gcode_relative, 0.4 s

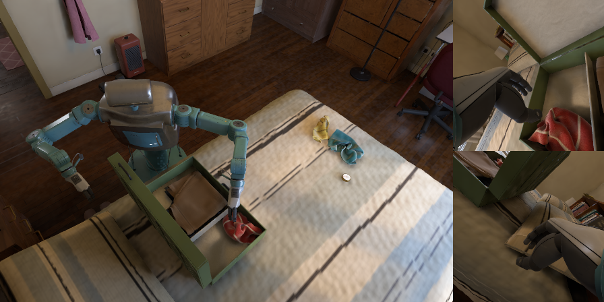R 571 -185 126, 10 10 -99, 70 70 14, 33, tips 15 22 125, 21 71 126, 4 71 126. L 671 512 206, 21 8 -97, -97 10 -20, 47, tips 15 -16 124, 21 -78 126, 4 -78 125. Base. Camera 1248 402 1409, -61 5 -79, -1 100 7

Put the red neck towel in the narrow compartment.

T1 G91 G1 X0.0 Y0.0 Z0.0 A0.0 B0.0 C0.0 S33.6
T2 G91 G1 X1.1 Y1.7 Z-2.5 A-0.1 B-0.1 C0.5 S41.8
T2 M100 (thumb) 0.3 -3.8 1.0
T2 M100 (index) -0.5 4.1 -0.1
T2 M100 (middle) 0.0 3.6 0.0
